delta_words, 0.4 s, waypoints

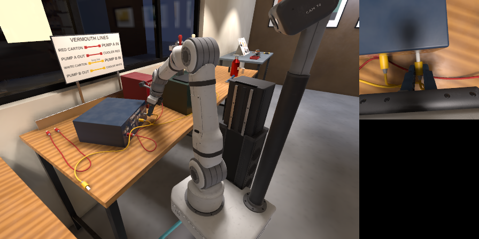R -168 447 866, -32 94 6, 20 0 98, 15. Base. Camera 507, 0 49 87, 100 0 0

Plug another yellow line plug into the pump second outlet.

R left 22 away 4 tipaway 0 close 14 B500500500
